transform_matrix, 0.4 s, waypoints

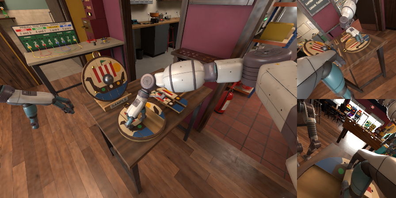R 620 -125 844, -2 6 -100, -36 93 6, 29, tips 25 24 135, 24 92 136, 9 55 79. L 707 238 971, 0 0 -100, -30 96 0, 119, tips 21 14 152, 30 -130 154, 6 -130 154. Base. Head -23 41. Camera 220 -33 1382, 70 -29 -65, -39 -92 0
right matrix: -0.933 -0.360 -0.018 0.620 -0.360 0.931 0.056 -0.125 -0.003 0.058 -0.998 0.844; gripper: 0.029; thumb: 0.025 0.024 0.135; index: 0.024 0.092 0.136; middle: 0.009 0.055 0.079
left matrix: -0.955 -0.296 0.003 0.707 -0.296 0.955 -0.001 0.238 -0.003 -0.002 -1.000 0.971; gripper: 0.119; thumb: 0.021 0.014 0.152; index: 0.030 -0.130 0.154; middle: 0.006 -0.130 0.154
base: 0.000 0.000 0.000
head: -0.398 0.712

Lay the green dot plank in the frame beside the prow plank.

right matrix: -0.933 -0.360 -0.017 0.620 -0.360 0.931 0.056 -0.125 -0.004 0.058 -0.998 0.844; gripper: 0.030; thumb: 0.024 0.023 0.136; index: 0.024 0.093 0.137; middle: 0.009 0.055 0.080
left matrix: -0.955 -0.296 0.003 0.707 -0.296 0.955 -0.001 0.238 -0.003 -0.001 -1.000 0.971
